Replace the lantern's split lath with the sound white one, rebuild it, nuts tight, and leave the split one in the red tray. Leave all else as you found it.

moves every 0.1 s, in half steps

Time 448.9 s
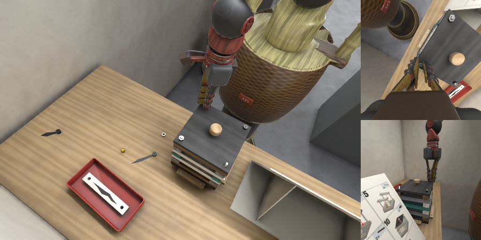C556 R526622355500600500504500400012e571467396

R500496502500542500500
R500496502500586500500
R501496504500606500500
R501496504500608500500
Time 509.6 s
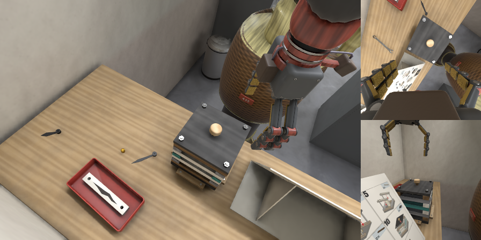C556 R546589320500600500499500600132e586460396

hold
hold
hold
hold
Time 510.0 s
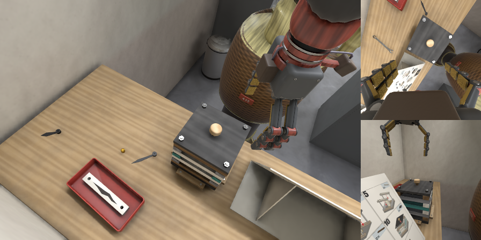C556 R546589320500600500499500600132e586460396

done
